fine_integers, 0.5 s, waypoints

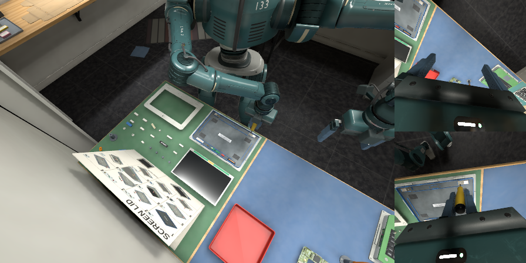R 312 143 100, 1 0 -100, 30 95 0, 19. L 436 368 292, 0 0 -100, 0 100 0, 110. Base. Camera 755 20 802, -45 -15 -88, -23 97 -4
31194,14288,10017,4830,30975,-26,1944,43637,36788,29171,15,-31405,0,11000,0,0,0

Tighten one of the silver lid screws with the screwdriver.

31125,14263,9766,11102,29441,36,0,43630,36802,29185,14,-31405,3,11000,0,-1,0
